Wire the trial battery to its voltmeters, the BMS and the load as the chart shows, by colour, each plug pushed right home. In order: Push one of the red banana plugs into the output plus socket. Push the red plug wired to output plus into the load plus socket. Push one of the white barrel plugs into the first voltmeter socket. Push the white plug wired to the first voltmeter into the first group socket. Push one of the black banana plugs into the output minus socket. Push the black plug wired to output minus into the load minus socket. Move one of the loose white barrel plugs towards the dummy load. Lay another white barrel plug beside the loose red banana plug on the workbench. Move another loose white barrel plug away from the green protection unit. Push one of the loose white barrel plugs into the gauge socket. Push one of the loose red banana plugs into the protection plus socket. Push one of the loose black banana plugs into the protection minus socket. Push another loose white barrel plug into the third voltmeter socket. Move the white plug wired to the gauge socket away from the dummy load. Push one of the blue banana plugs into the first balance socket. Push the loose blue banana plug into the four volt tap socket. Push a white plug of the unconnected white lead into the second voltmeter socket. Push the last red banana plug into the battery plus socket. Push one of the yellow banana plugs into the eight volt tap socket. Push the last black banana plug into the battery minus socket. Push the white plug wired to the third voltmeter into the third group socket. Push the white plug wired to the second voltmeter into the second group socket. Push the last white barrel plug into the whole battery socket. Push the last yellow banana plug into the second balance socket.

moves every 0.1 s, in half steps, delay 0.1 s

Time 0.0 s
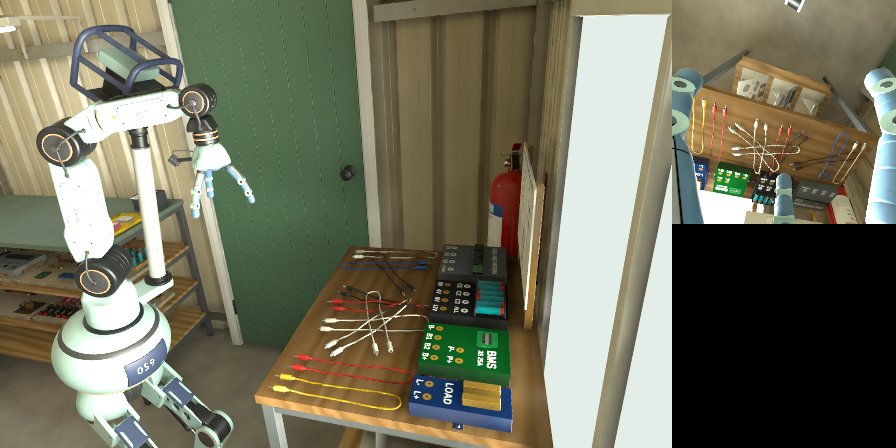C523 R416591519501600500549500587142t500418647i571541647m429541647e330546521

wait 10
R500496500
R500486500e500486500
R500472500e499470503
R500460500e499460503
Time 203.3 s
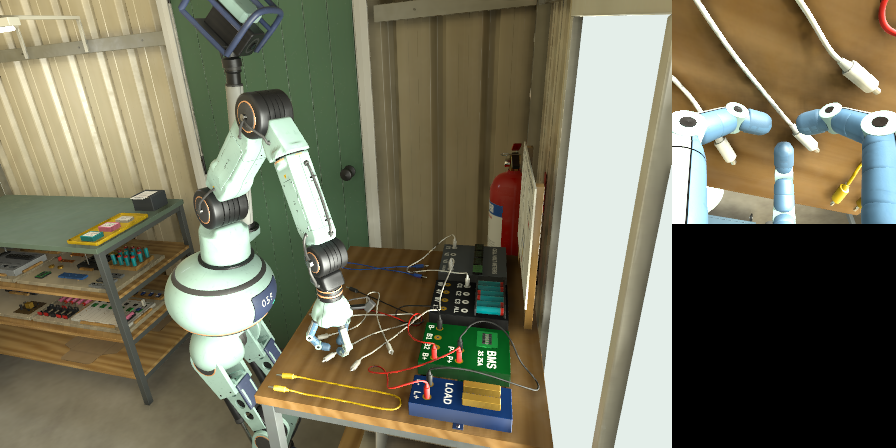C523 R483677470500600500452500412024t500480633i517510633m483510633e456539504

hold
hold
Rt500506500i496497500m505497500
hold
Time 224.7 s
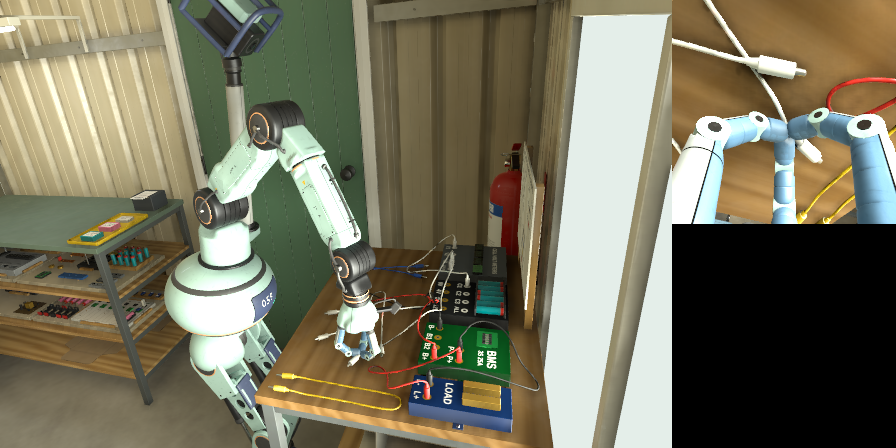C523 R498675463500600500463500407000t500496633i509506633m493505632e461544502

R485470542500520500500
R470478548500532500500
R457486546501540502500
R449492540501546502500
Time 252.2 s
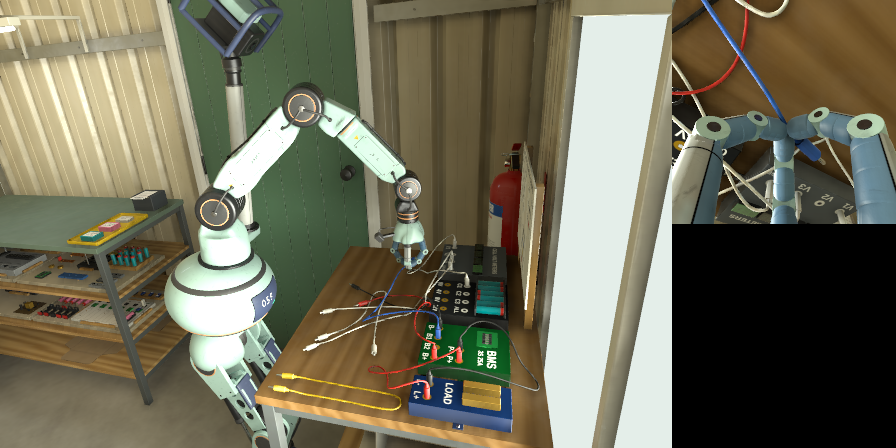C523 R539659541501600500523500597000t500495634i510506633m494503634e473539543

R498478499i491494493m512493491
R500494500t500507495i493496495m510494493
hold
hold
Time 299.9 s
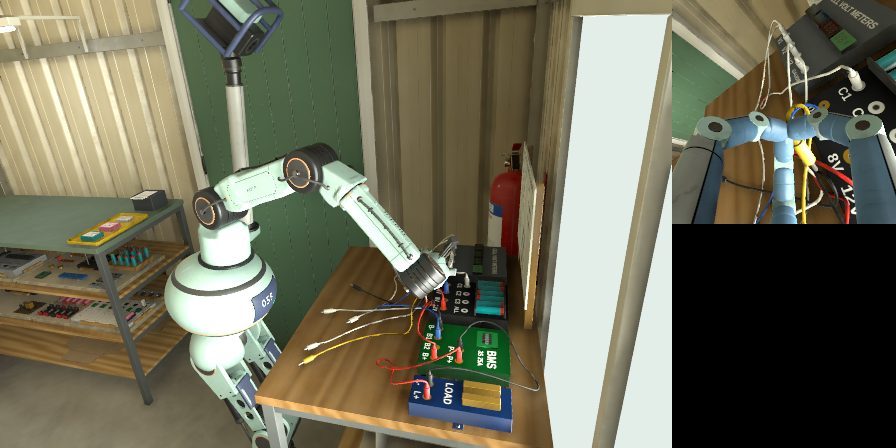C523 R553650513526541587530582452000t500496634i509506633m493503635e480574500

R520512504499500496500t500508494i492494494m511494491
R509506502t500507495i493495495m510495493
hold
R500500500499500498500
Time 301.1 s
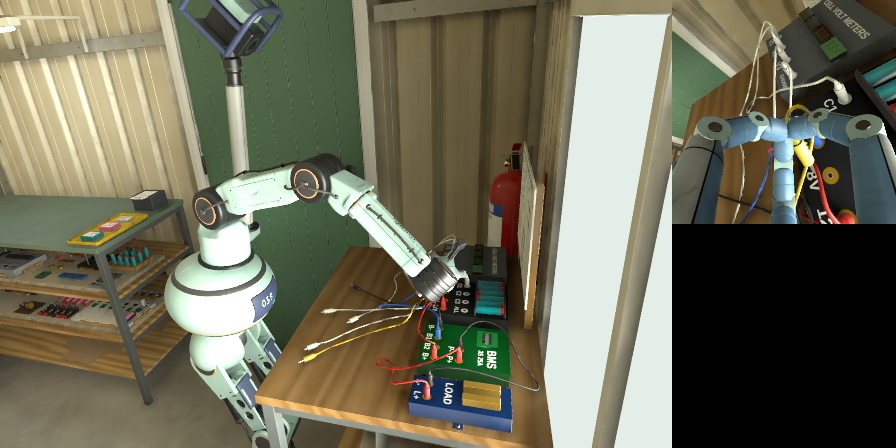C523 R557652514526542587534581451000t500496634i509506633m493503635e482577500

hold
hold
hold
hold
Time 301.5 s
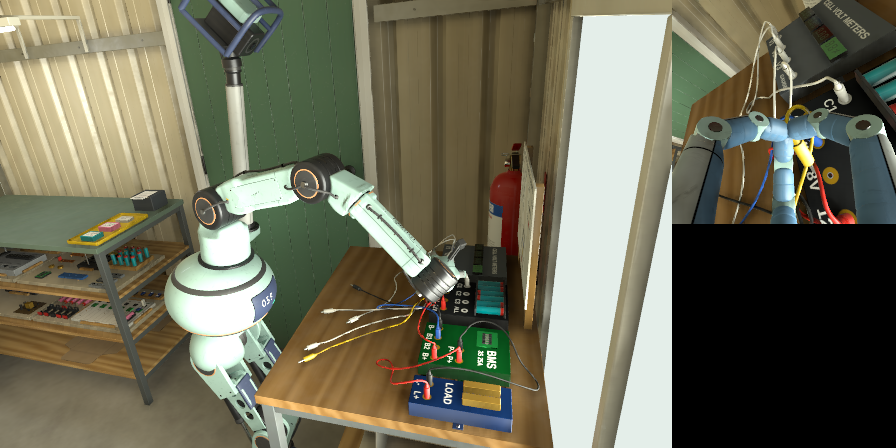C523 R557652514526542587534581451000t500496634i509506633m493503635e482577500

hold
hold
hold
hold
hold
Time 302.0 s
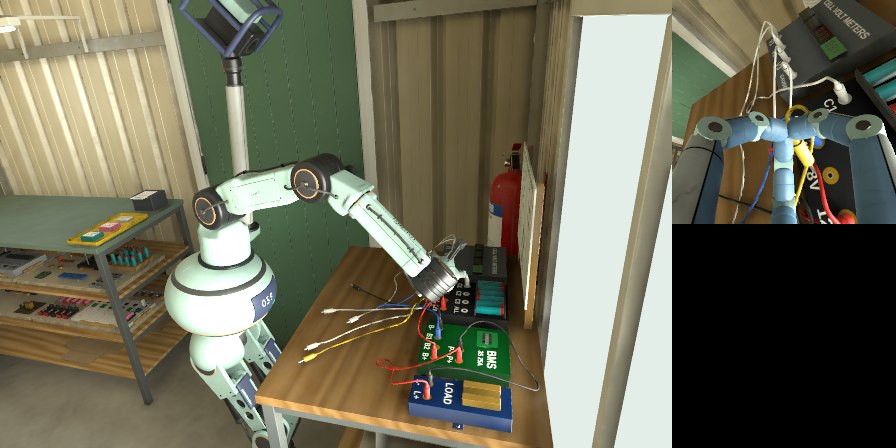C523 R557652514526542587534581451000t500496634i509506633m493503635e482577500

hold
hold
R502502499
R505512494
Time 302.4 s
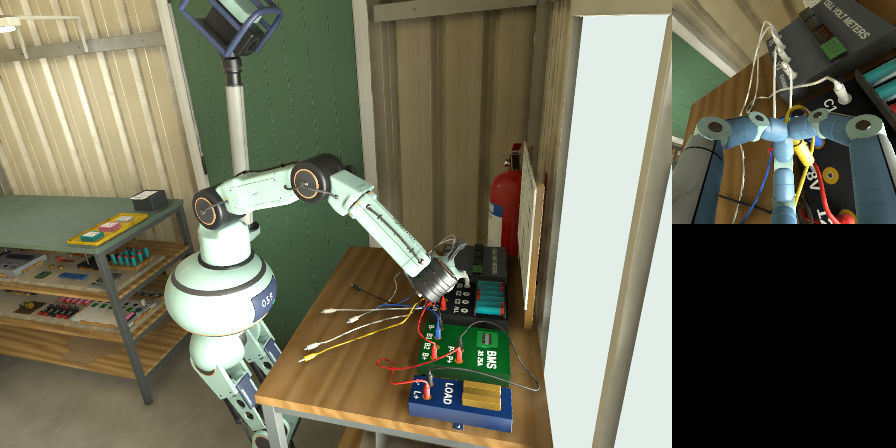C523 R557653514526542587534581451000t500496634i509506633m493503635e482577500

R510522493
R510522493
R507516496
hold
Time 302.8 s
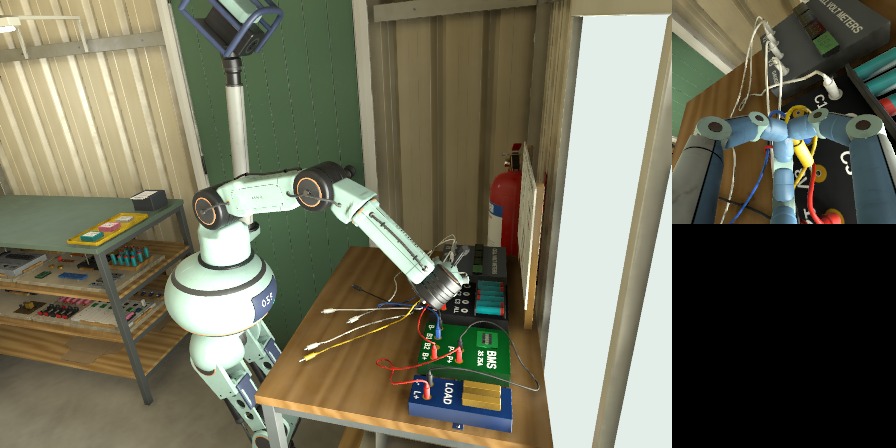C523 R559657512526542587534581451000t500496634i509506633m493503635e483582499

R500502500
hold
hold
hold
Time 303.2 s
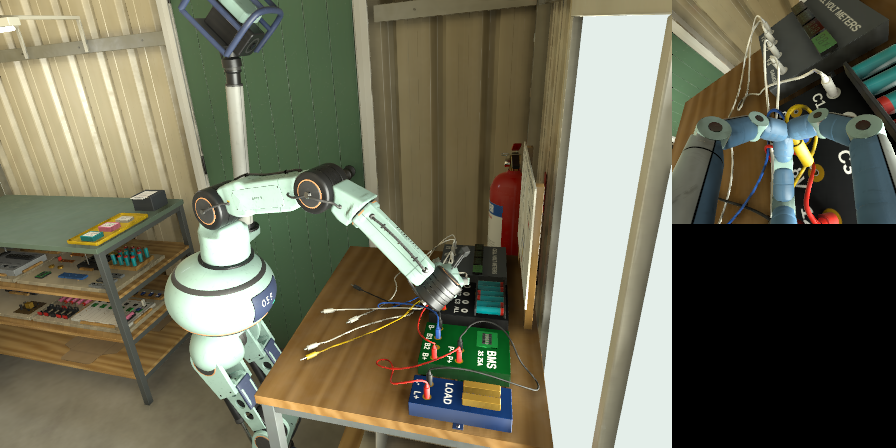C523 R559657512526542587534581451000t500496634i509506633m493503635e483583499

hold
hold
R501500496
R502502491
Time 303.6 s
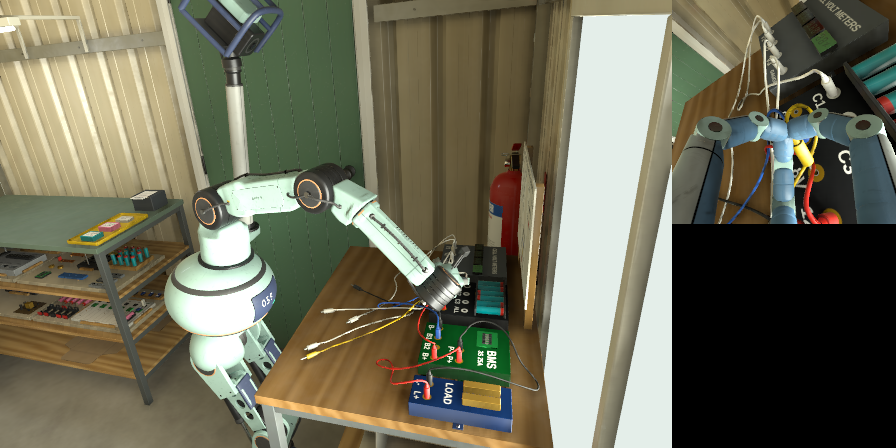C523 R559657512526542587534581451000t500496634i509506633m493503635e483583499

R500504494
R500508500
R499510502
R499508502
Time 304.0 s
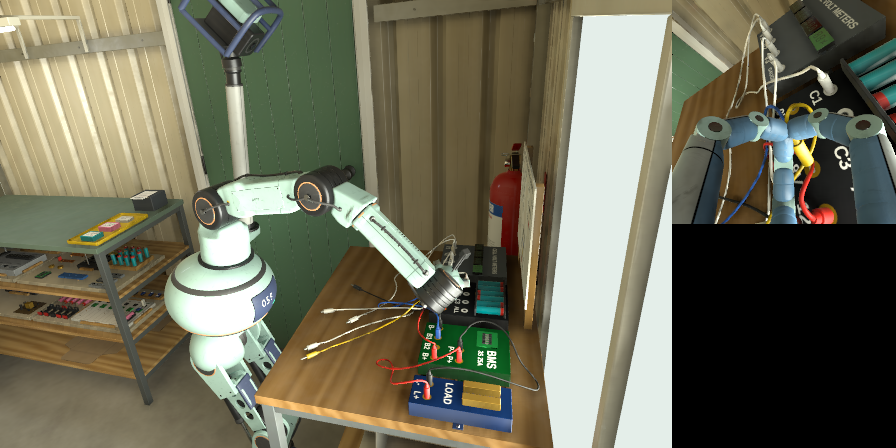C523 R559658511526542587534581451000t500496634i509506633m493503635e483584499

R497504497498500501500
R495500489494500502500
R494498487483500505500
R495498489471500508500
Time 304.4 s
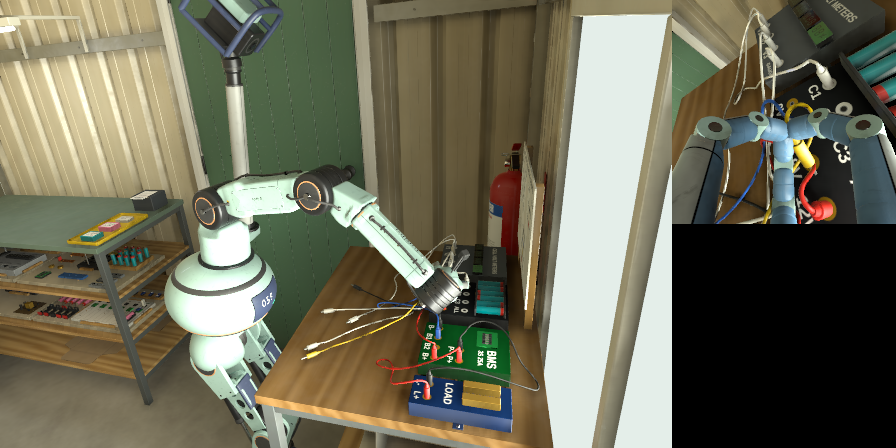C523 R558659510525547584532578447000t500496634i509506633m493503635e482581499

R494500493464500511500
R494502493462500511500t500508494i491494493m512494491
R496500495462500513500i492494494m511494492
R498502499462498513500i490493493m512493491
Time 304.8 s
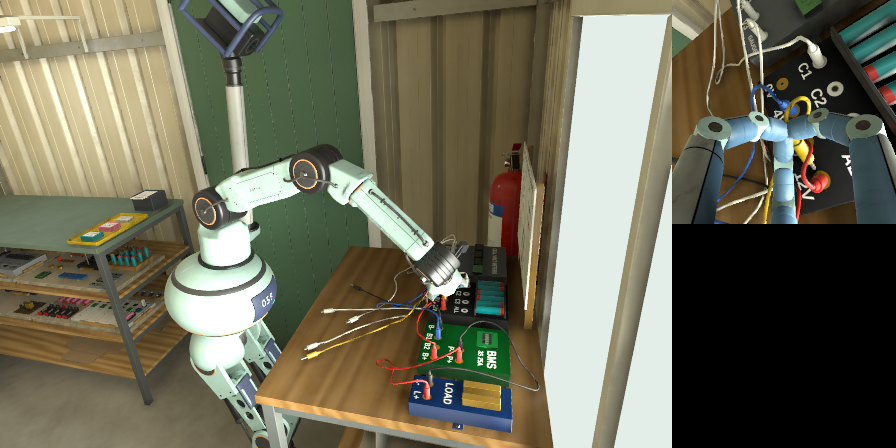C523 R556660508521570568526563427000t500496634i509506633m493503635e481569505

R498502501462498511500t500510493i489493492m514493489
R501502504462500511500t500511492i488492490m515492488
R501502504462500511500t500511491i487491489m516491486
R501502504462500511500t500512490i486490488m517491485
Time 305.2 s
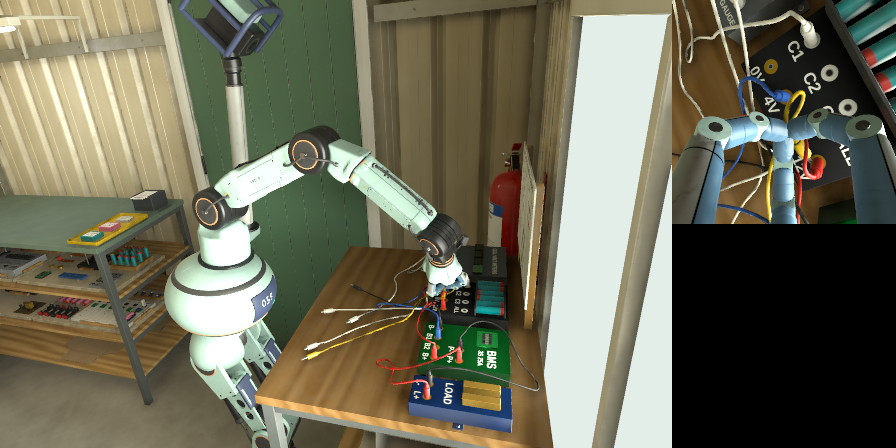C523 R556661507514588546522542412000t500496634i509506633m493503635e481561513

R501502504462500511500
R501502504462500511500
R502500501465498510500i486491488
R501502502473494508500
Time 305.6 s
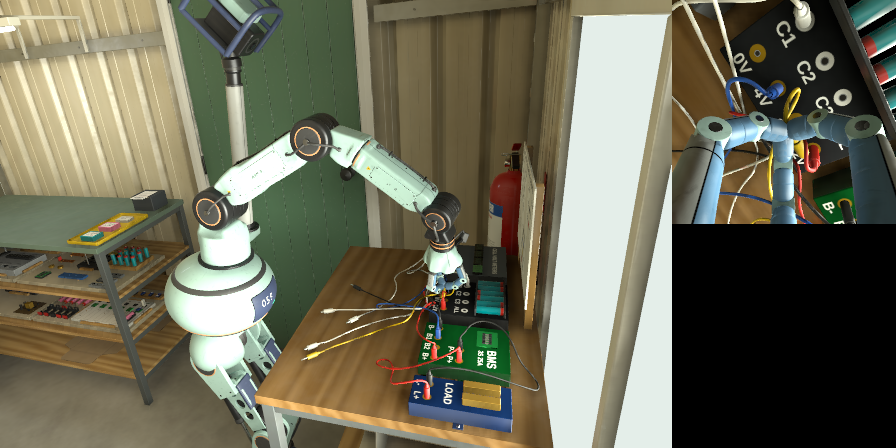C523 R556661507507597523519521404000t500496634i508506633m493503635e482557520

R500504500485476505500t500511492i488492490m516492488
R499504498494454502500t500508494i492494493m512494491
R497506497498442501500t500507495i493495495m511495493
R497506497500440500500
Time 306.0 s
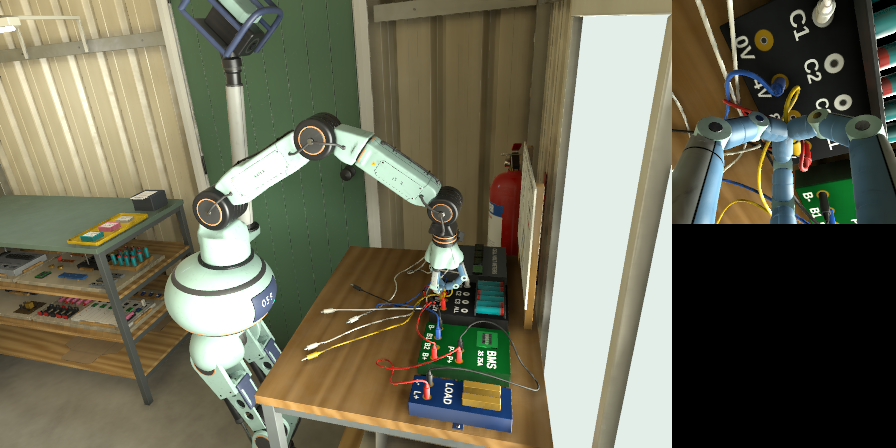C523 R556662507501599514541512410000t500496634i509506633m492503635e483557523

R499506498502440499500
R499506496500442500500
R501508496500442500500t500508494i491493493m512495491
R501510496501440502500t500509493i490492492m514494490
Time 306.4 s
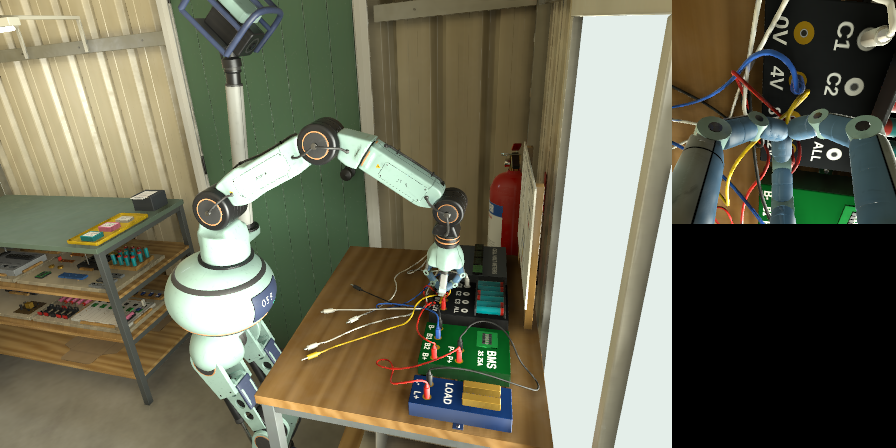C523 R555663506494599512580512441000t500495634i509507634m492502635e486561523

R501508496500440500500t500510492i489492490m515494488
R501510496502442499500t500511491i488491489m516494487
R505512494502440499500t500513491i487491488m518494486
R507512496502440499500t500513490i486491487
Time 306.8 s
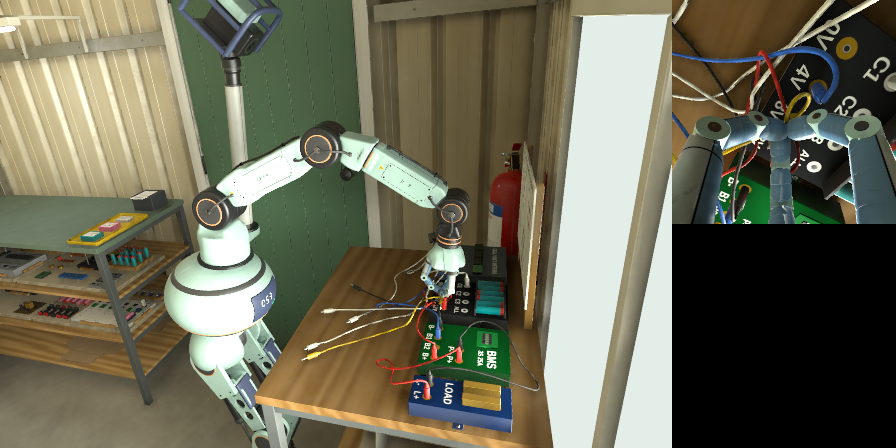C523 R554664505489599508598512481000t500495634i508506634m492501634e487563524

R507512496502440501500
R503512495501444502500m518493486
R499510498501466502500
hold
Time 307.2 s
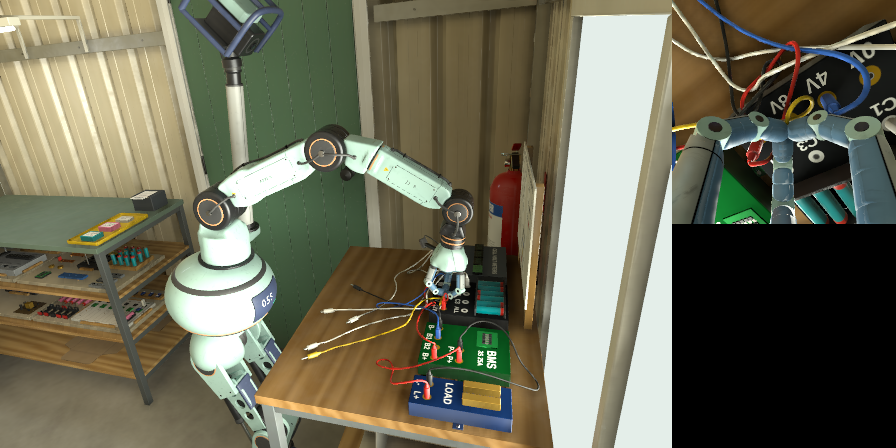C523 R556665505487599504598512518000t500496633i507507634m493503634e489565525

hold
R498506499500500500500
hold
hold
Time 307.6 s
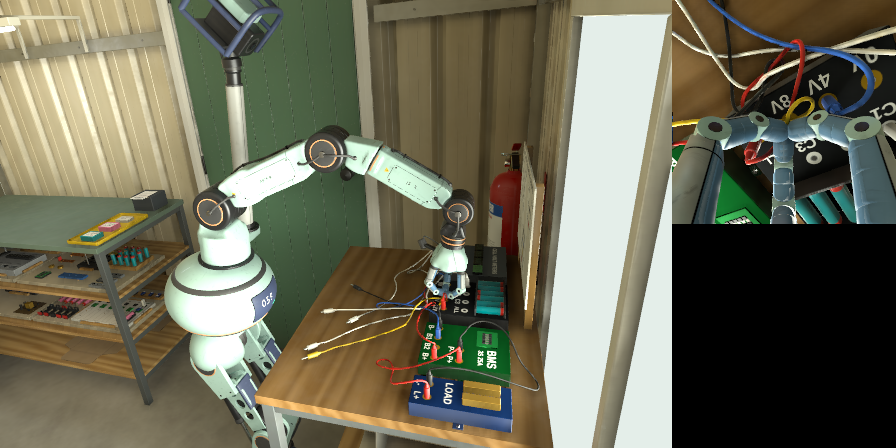C523 R556665505487599504597512519000t500496633i507507634m494503634e489566525

R501514502
R503518503
R503516503
R499514502
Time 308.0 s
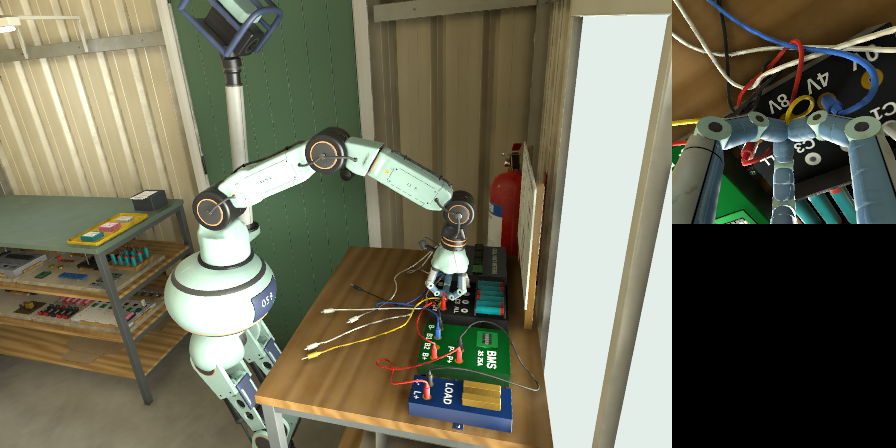C523 R556666505487599505597512519000t500496633i507507633m494503634e489567524

R493510504
R487508506
R486510502
R489510497
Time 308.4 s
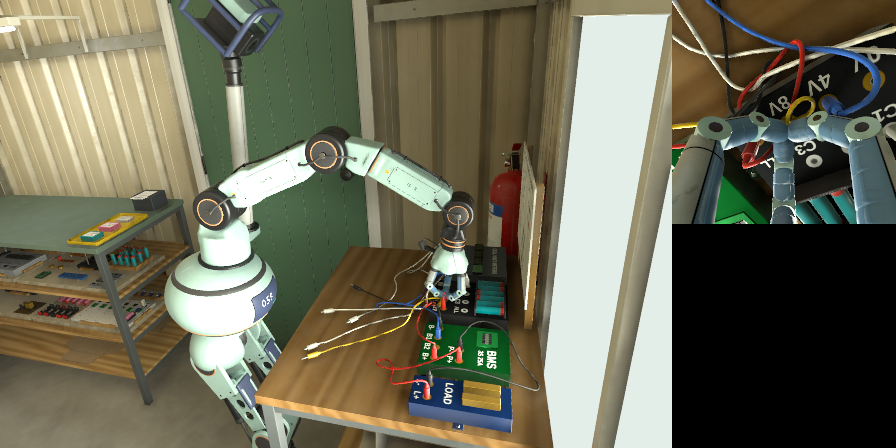C523 R556667505487599505598512519000t500496633i507508633m494504634e489566524

R495508497
R503506497
R503506503
R500506508
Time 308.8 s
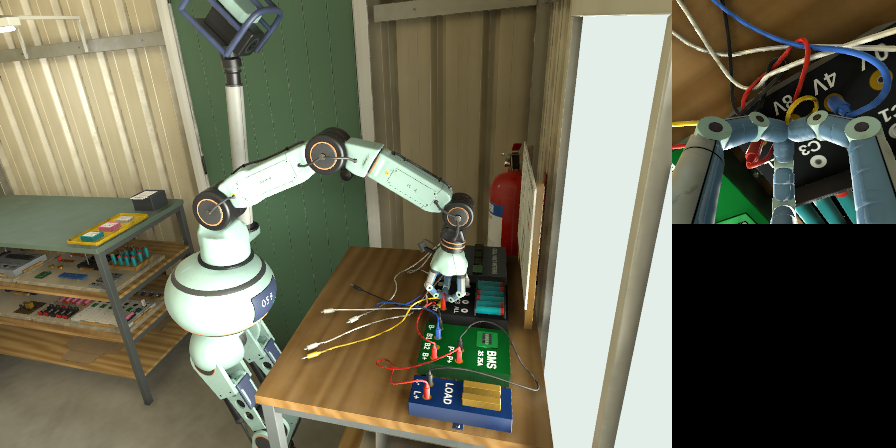C523 R556667504487599504597512519000t500496633i507507633m494503634e489567524

hold
hold
hold
hold
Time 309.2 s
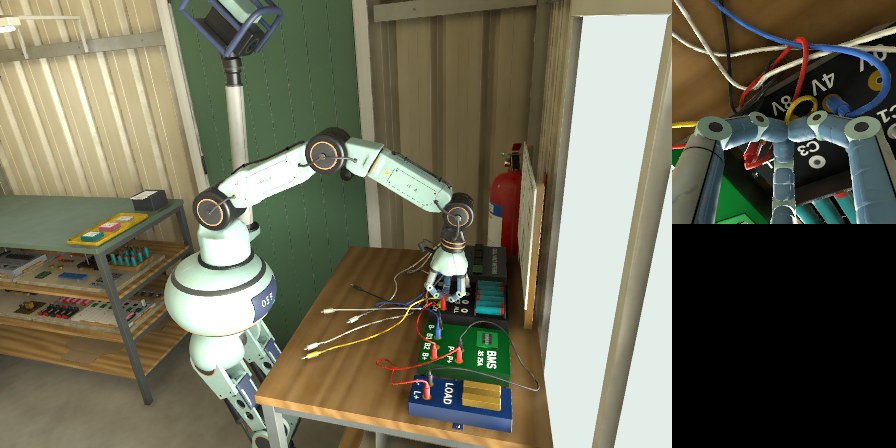C523 R556667504487599504597512519000t500496633i507507633m494503634e489567524

hold
hold
hold
hold
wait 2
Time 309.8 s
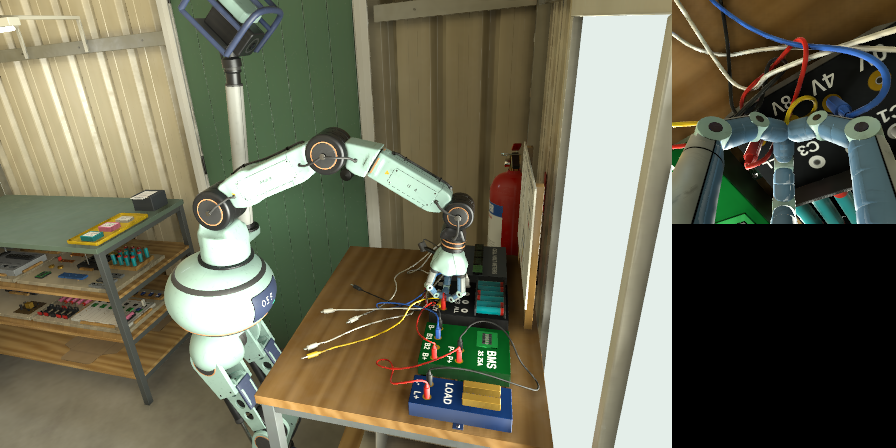C523 R556667504487599504597512519000t500496633i507507633m494504634e489567524

hold
hold
hold
hold
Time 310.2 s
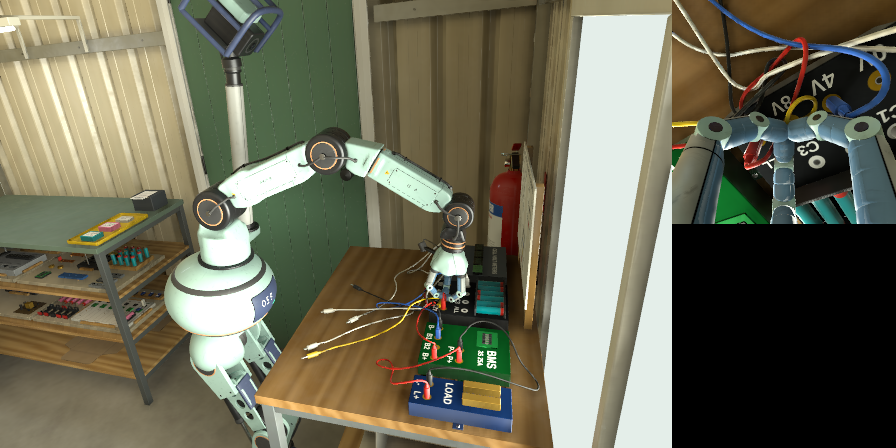C523 R556667504487599504597512519000t500496633i507507633m494504634e489567524

hold
hold
hold
hold
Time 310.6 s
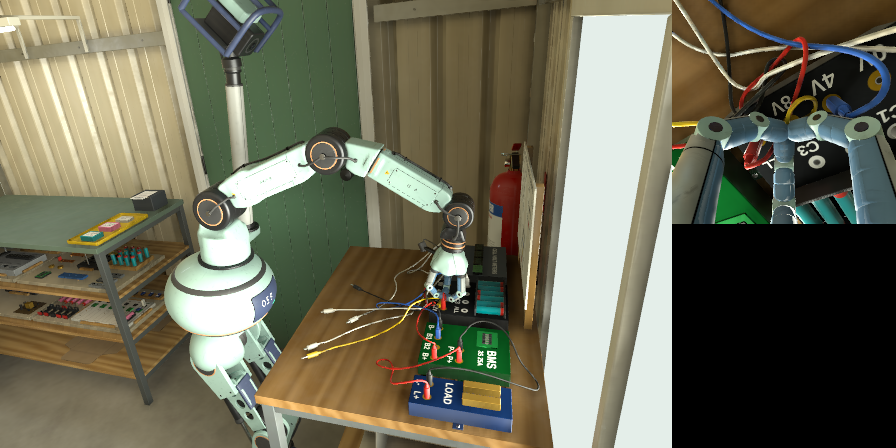C523 R556667504487599504597512519000t500496633i507507634m494504634e489567524

hold
hold
hold
hold
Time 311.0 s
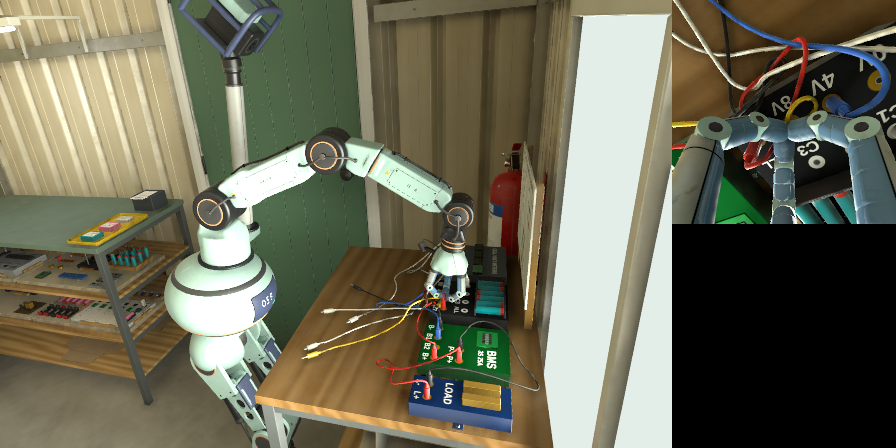C523 R556667504487599504597512519000t500496633i507507634m494504634e489567524

hold
R500496506
R500486506
R500470508
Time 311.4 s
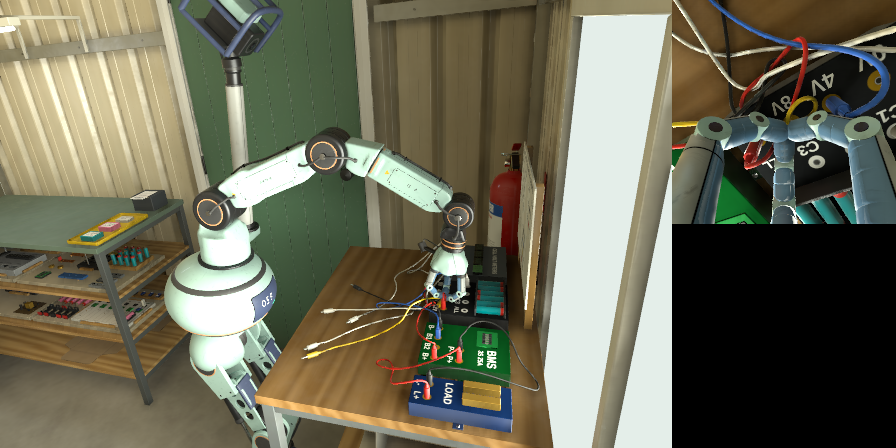C523 R556666504487599504597512519000t500496633i507507634m494504634e489566525

R500456508
R502450508t500509493i491492491m512492490
R504446507
R502448508
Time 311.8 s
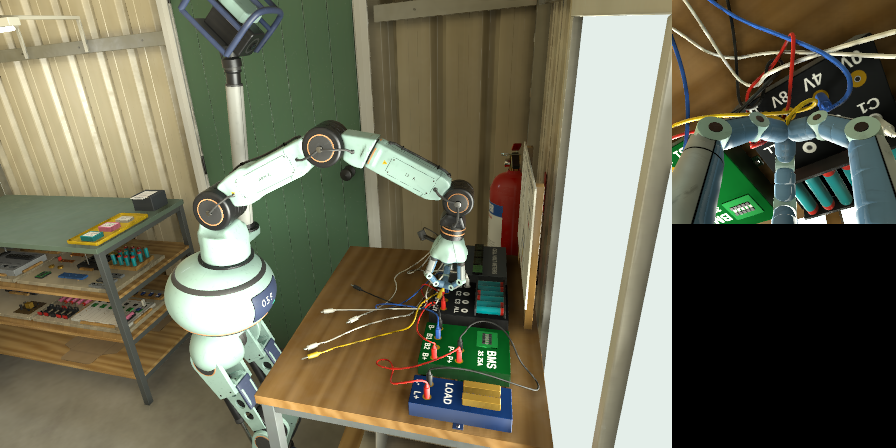C523 R556656506487599504597512519000t500496633i507507634m494505634e486561526

R502452508
R502466506
R501478504
R501490502
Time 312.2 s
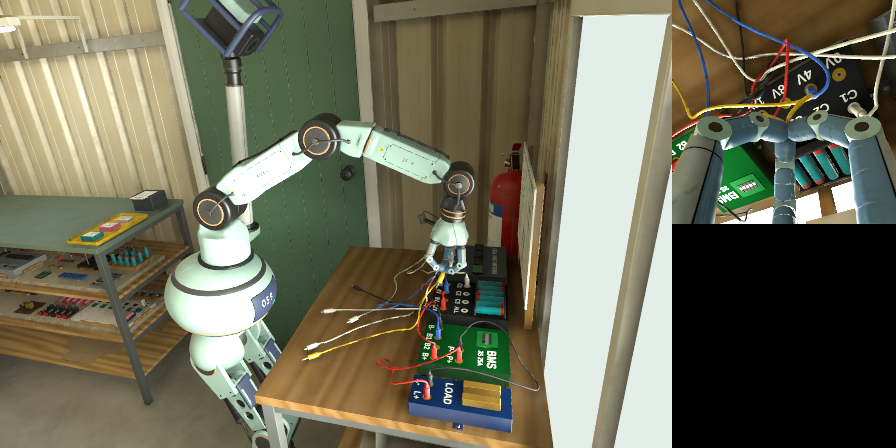C523 R556647508487599504597512519000t500496633i507507634m494504634e485558527

hold
hold
Rt500509494
hold
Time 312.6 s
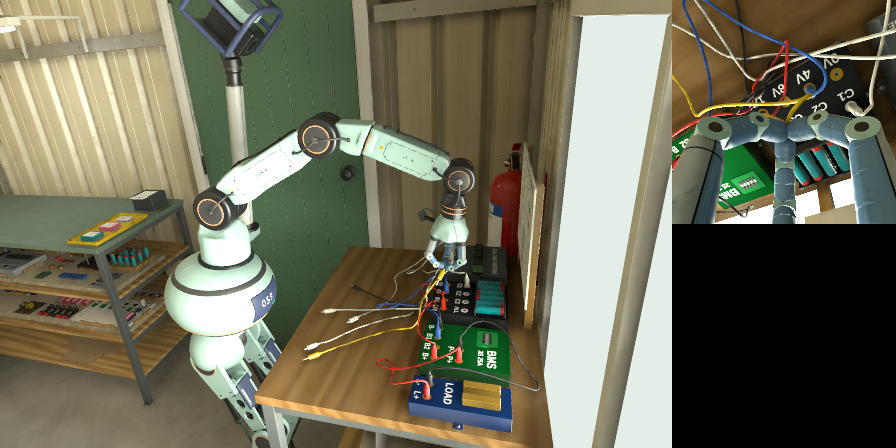C523 R556646508487599504597512519000t500496633i507507634m494504634e485557527

R494500508500496500500
R485500519500488500500
R474500533499468498500
R468500541501446496500
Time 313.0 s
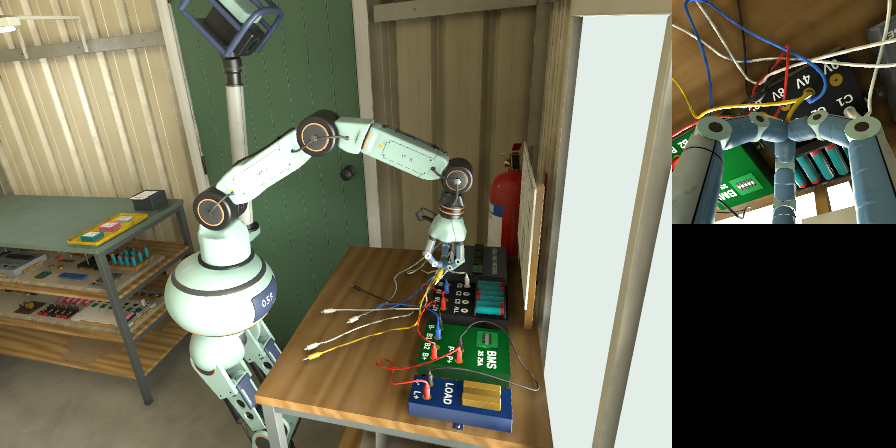C523 R555647510486599503597513523000t500496633i507507634m494504634e484555528

R470500540501432496500
R473502537501426496500t500510493i490491490m514491489
R478502532501426496500t500511492i491490491m516491488
R479504529503426495500t500512491i490489490m517490486
